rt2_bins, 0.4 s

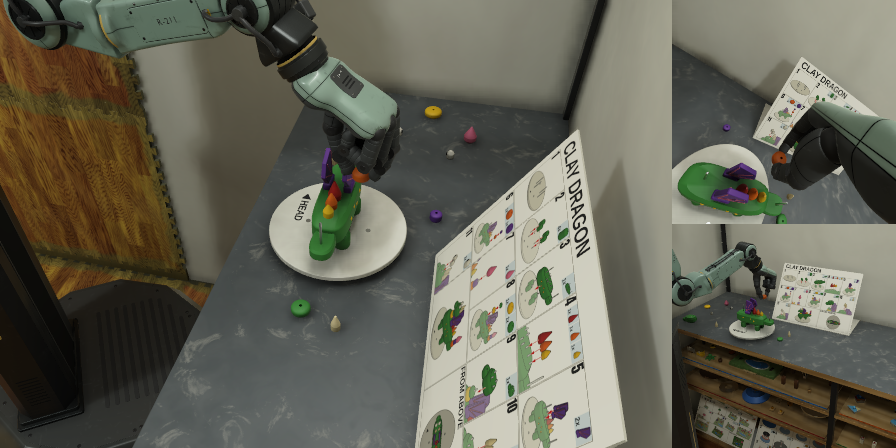R 506 -379 186, 1 0 -100, 74 -67 1, 9, tips 19 37 148, 21 76 150, 8 55 75, -14 52 67. Base. Camera 251 -992 715, 24 68 -69, 94 -34 -1

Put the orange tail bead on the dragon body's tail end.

0 79 110 109 128 128 125 255 128 128 128 128 128 128 128 128 128 128 128 128 128 128 128
